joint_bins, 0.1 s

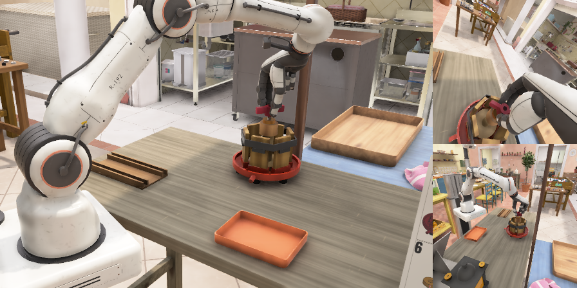R joints 3 36 65 12 88 -107, 721 108 208, -7 2 -100, 33 94 0, 20, tips 21 45 176, 34 87 178, 9 87 178, -14 61 79, -31 60 72. Torso joints 461. Base. Camera -152 -791 589, 56 74 -37, 80 -59 2

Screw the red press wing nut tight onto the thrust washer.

127 117 145 136 102 156 11 128 128 128 128 128 128 128 128 128 128 128 128 128 128 128 128 128 128 128
